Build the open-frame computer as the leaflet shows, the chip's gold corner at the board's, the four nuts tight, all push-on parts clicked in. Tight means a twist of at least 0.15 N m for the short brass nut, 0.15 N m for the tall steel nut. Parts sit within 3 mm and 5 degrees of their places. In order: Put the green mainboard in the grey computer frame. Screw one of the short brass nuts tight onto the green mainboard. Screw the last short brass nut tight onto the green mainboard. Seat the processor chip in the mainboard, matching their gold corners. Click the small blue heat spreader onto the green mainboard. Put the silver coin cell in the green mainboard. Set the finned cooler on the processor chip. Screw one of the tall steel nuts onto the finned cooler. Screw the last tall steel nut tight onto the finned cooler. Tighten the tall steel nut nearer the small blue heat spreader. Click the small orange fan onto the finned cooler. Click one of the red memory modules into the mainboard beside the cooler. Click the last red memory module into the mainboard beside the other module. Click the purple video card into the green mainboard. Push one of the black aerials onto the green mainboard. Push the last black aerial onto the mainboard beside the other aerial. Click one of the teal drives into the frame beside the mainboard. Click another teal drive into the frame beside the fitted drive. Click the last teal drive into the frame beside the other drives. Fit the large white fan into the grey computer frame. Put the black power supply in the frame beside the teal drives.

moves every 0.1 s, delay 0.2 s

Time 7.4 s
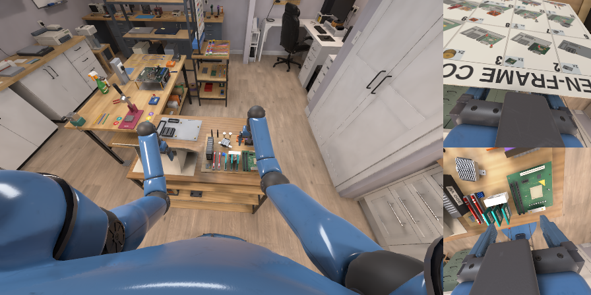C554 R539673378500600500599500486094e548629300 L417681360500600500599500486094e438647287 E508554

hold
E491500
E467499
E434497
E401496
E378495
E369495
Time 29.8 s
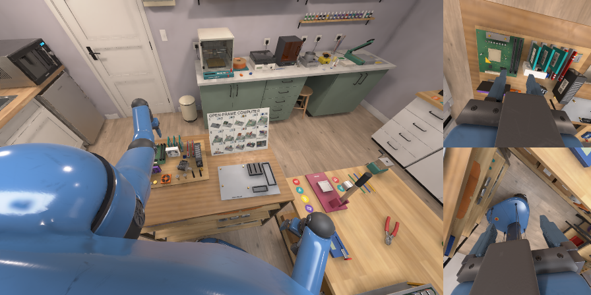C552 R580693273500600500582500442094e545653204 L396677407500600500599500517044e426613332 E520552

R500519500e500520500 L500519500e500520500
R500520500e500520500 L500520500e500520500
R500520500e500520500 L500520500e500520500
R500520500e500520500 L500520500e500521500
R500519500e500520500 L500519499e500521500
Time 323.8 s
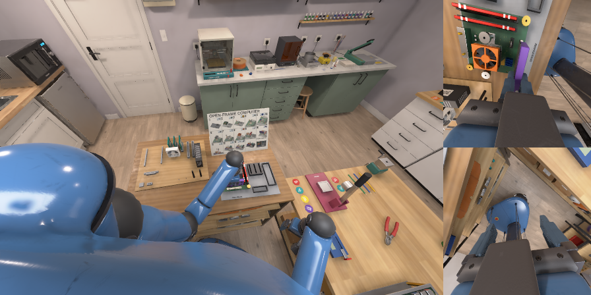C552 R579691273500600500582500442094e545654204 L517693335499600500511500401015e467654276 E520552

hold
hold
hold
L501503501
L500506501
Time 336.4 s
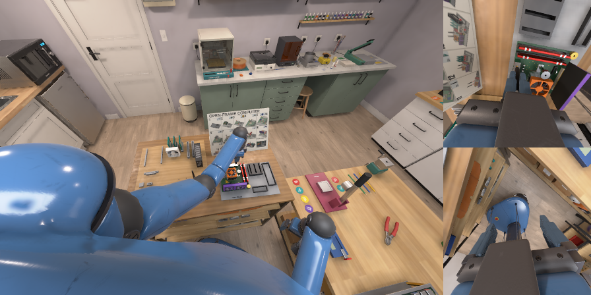C552 R579691273500600500582500442094e545654204 L523695375500600500511500401009e482638307 E520552

L500504500
L500504500
L500503500
L500504500
hold
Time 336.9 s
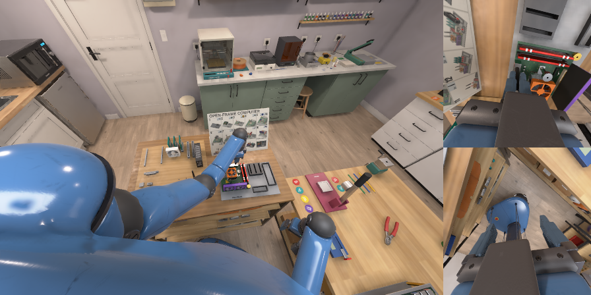C552 R580691273500600500582500442094e545654204 L523698375500600500511500401009e482638307 E520552

hold
hold
L500501500
L500502500
L500504500
L500506500
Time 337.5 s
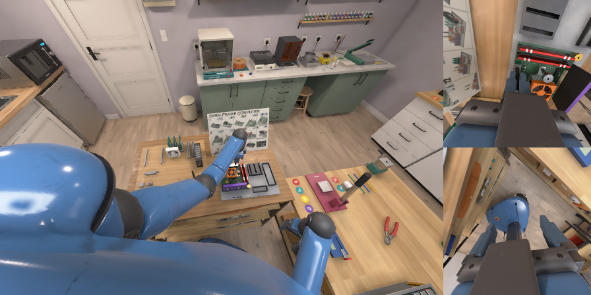C552 R580691273500600500582500442094e546654204 L523698375500600500511500401009e482638307 E520552

L500509500
L500512500
L500512501
L500511501
L500506501
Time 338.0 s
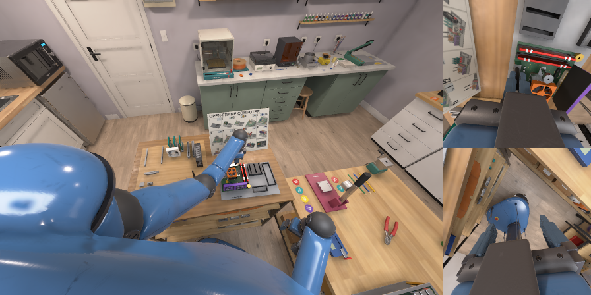C552 R580691274500600500582500442094e546654205 L523699376500600500511500401009e483638309 E520552

L500501501
L500497501
L500495501
L500494501
hold
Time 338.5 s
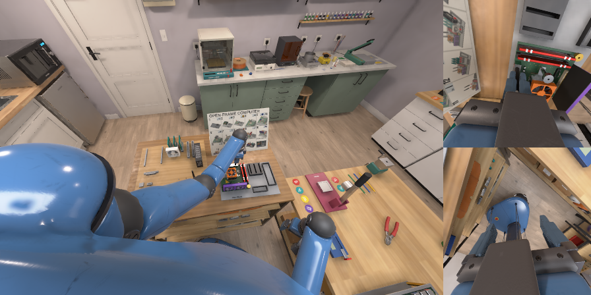C552 R579691273500600500582500442094e545654204 L523698375500600499511499401009e482638306 E520552

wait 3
L500497501
L500500501501500500513
hold
L500501501
hold
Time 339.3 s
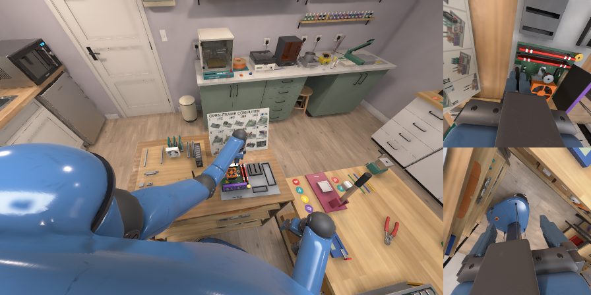C552 R580691274500600500582500442094e546654205 L523699375500600500511500401009e482638307 E520552

hold
L500500499
hold
hold
hold
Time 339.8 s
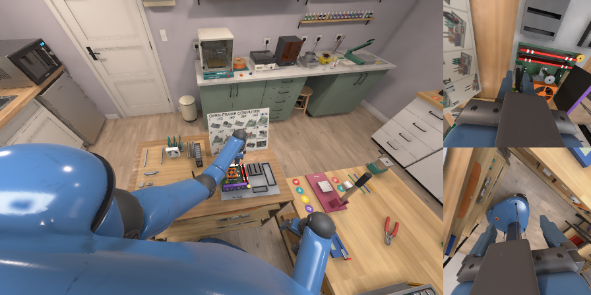C552 R579691273500600500582500442094e545654204 L523699375500600500511500401022e482638307 E520552

hold
hold
hold
hold
L499500500
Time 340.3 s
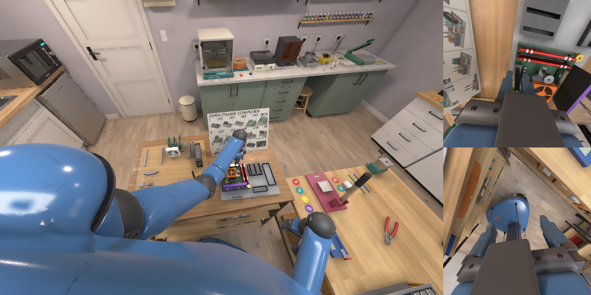C552 R579691273500600500582500442094e545654204 L523699375500600500511500401022e482638307 E520552

hold
hold
hold
L500493500
L500485499
L500476499
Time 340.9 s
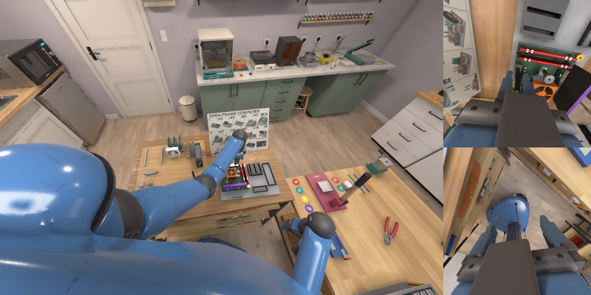C552 R579691273500600500582500442094e545654204 L523698375500600500511500401022e482638307 E520552

L499469500
L497465500
L493468498499500500503
L481480495499499500500
L468493492500499500500
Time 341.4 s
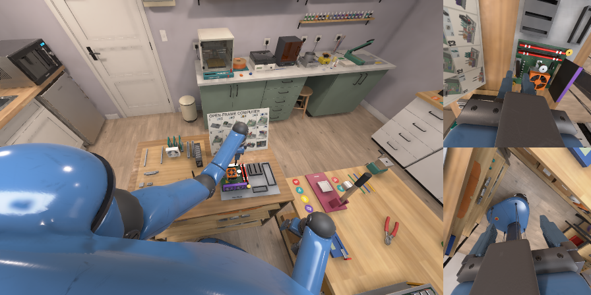C552 R579691273500600500582500442094e545654204 L521681375500600500511500401022e481638307 E520552

L457503489500499500500
L451508487
L449510486500499500500
L449510486500498500500
L449510487
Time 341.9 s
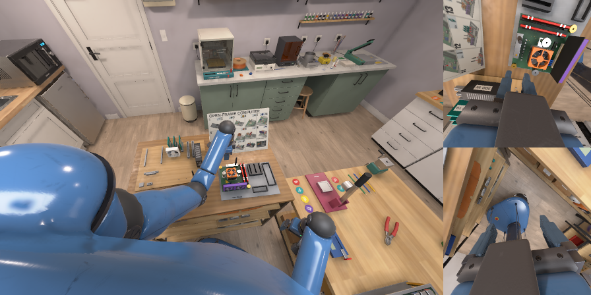C552 R580691273500600500582500442094e546654204 L501682370500600500513500401025e469647298 E520552

L449510487499499501500
L449510487499498501500
L449510487
L452510488500499501500
L459510490
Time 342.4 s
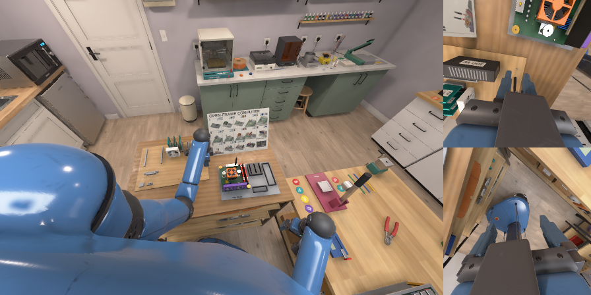C552 R579691273500600500582500442094e545654204 L472687362501600500516500401025e457653286 E520552

L473510493
L486509496500499500500
L494506499
L499502500
hold
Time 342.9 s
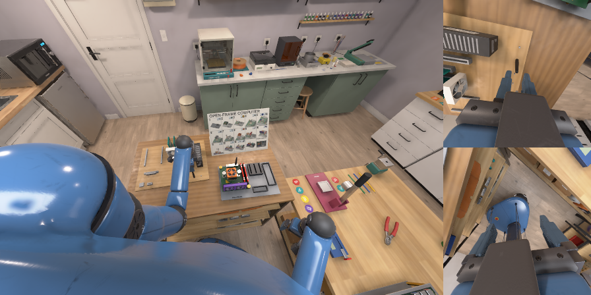C552 R580691273500600500582500442094e546654204 L456693358501600500518500402025e454654281 E520552

hold
L500507500
L500515500
L500520499
L500521499
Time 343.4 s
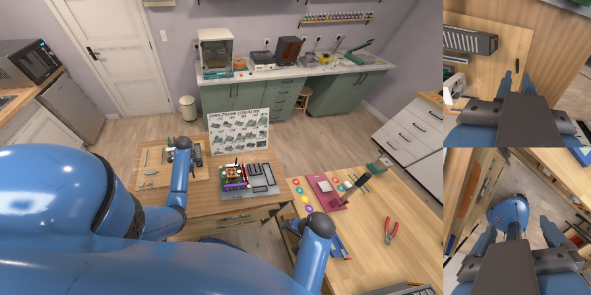C552 R580691273500600500582500442094e546654204 L456695358500600500518500402025e454654280 E520552

L500521500
L500521500
L500518500
L500514500
L500508500
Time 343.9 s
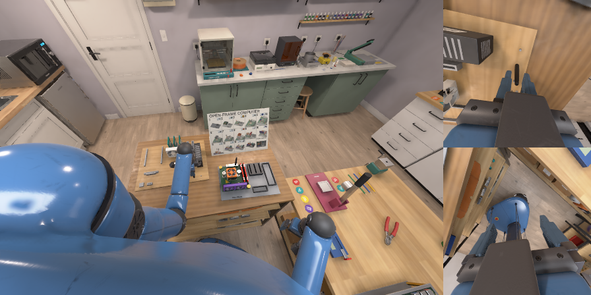C552 R580691273500600500582500442094e546654204 L456707358500600499518499402025e454654279 E520552

hold
hold
L500500500500500500475
hold
L500499500
hold
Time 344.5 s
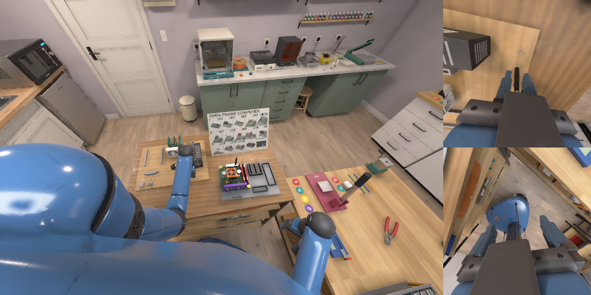C552 R580691273500600500582500442094e546654204 L456710358500600500518500402023e454654279 E520552

hold
hold
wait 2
L500494500
L501487500
L505479501
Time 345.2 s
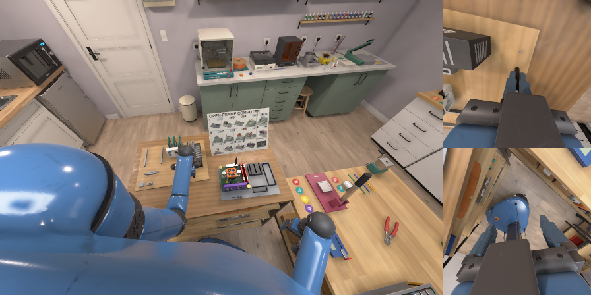C552 R580691273500600500582500442094e546654204 L456709358500600500518500402009e454654278 E520552

L512475503
L525479507500501500500
L537486511
L544490512500502500500
L547491513
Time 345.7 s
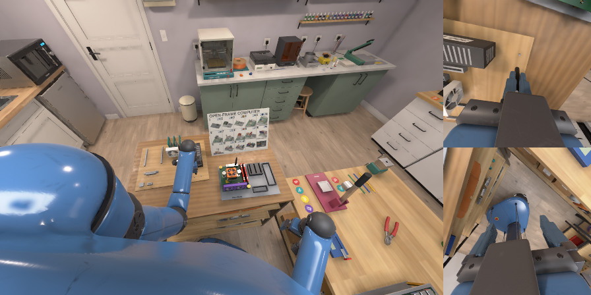C552 R580691273500600500582500442094e546654204 L464699361500600500517500401009e457653283 E520552

L547492513500501500500
L548492513500502500500
L548492513500502499500
L546492513
L543494512500501499500
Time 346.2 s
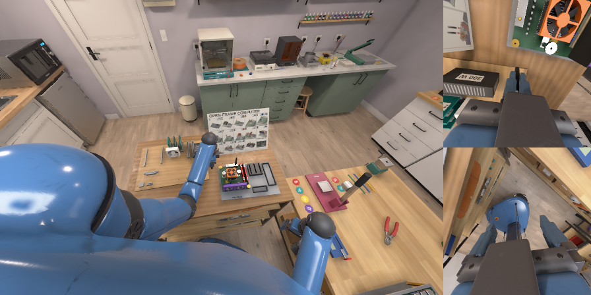C552 R580691273500600500582500442094e546654204 L493694368499600500513500401009e466649295 E520552

L538496510
L525500507500501500500
L513504504
L505503501
hold
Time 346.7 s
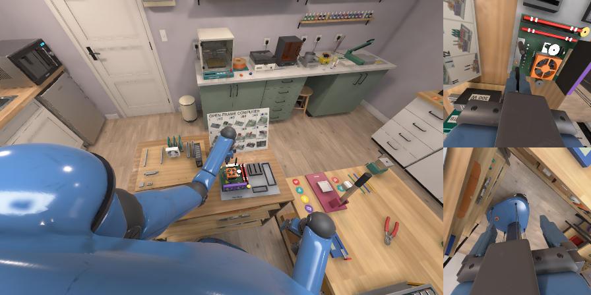C552 R579691273500600500582500442094e545654204 L509693373499600499512499401009e475643302 E520552

hold
hold
L500504501
L500507502
L500506501
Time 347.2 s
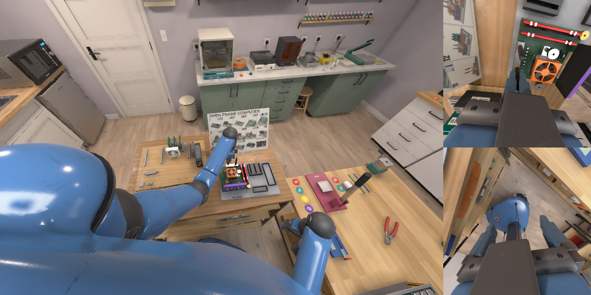C552 R580691273500600500582500442094e546654204 L511694373500600500512500401009e475643303 E520552

L500504500
L500504500
L500503500
L500503500
L500504500
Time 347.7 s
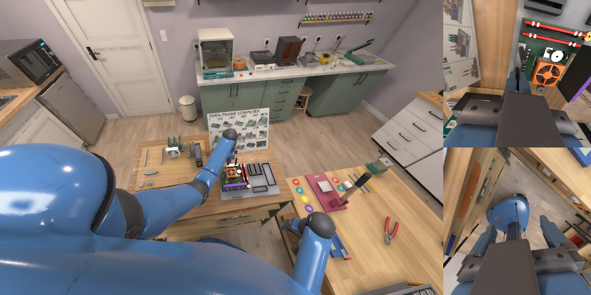C552 R580691273500600500582500442094e546654204 L511697374500600499512500401009e475643303 E520552

hold
hold
hold
L500500500
L500502500
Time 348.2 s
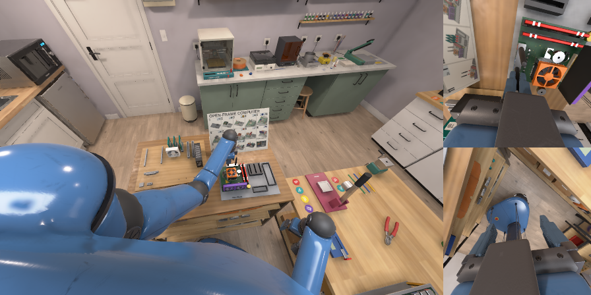C552 R580691273500600500582500442094e546654204 L511698374500600499512499401009e475643303 E520552

L500504500
L500507500
L500510500
L500513500
hold
L500511500500501500500
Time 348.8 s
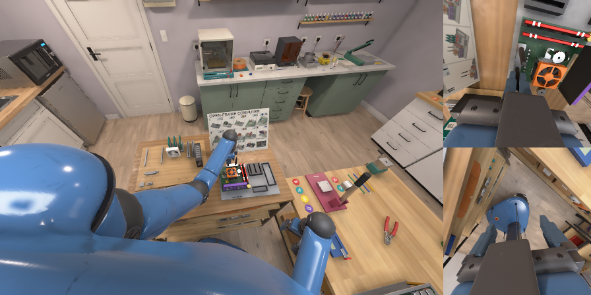C552 R580691274500600500582500442094e546654205 L511699375500600500512500401009e475643304 E520552

L500507500
L500501500
L500498500
L500496500
L500495500
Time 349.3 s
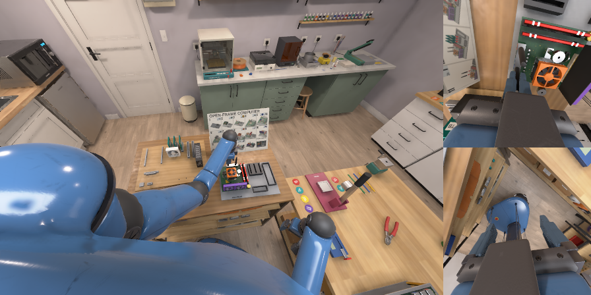C552 R579691273500600500582500442094e545654204 L510698373500600500511500401009e475643302 E520552

hold
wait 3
L500498500
L500500500500500500513
L500501500
hold
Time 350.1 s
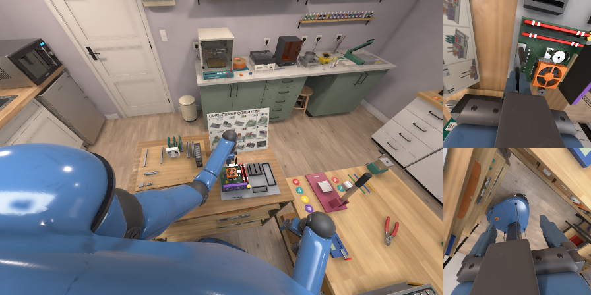C552 R580691273500600500582500442094e546654204 L510699373500600500511500401009e475643302 E520552

hold
hold
hold
hold
hold
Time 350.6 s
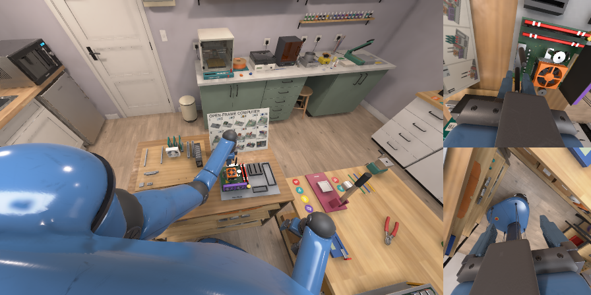C552 R579691273500600500582500442094e545654204 L511699374500600500511500401022e475643302 E520552

hold
L500493500
L500485500
L500476500
L499469500500499500497
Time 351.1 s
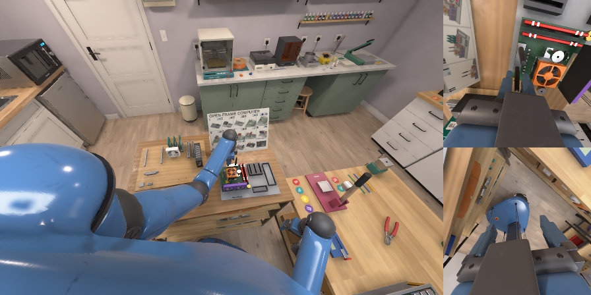C552 R580691273500600500582500442094e546654204 L511695374500600500511500401022e475643302 E520552

L497465501500498500500
L491466503500496500500
L478474509500490500500
L465484515499484500500
L456491518499480500500
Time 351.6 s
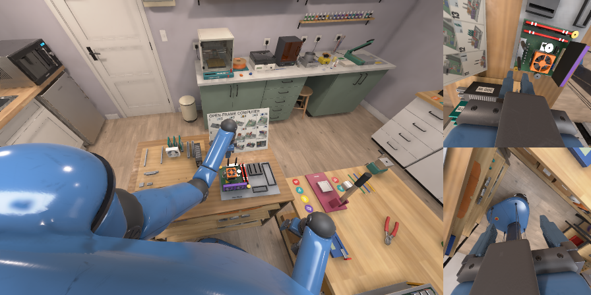C552 R579691273500600500582500442094e545654204 L503678377500600500523500403019e474642306 E520552

L451495520500478500500
L449495520500477500500
L450495520500477501500
L450495520500477501500
L450495520500477500500
